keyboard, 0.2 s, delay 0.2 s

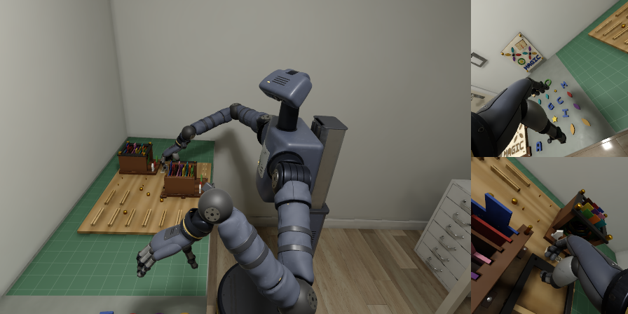R -295 732 1228, 5 100 0, -99 5 -9, 31, tips 15 25 124, 24 71 125, 6 71 125, -10 40 66, -22 39 60. L -121 538 442, 0 100 0, 100 0 4, 96, tips 15 12 123, 21 -106 124, 4 -106 125, -13 -107 122, -28 -104 102. Base. Camera 784, 3 46 89, 100 -7 0

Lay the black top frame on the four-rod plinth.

R> a1 f1 x11 thumb 0 -4 2 index 1 -1 1 middle 0 -1 1 ring 0 0 2 little 1 0 2
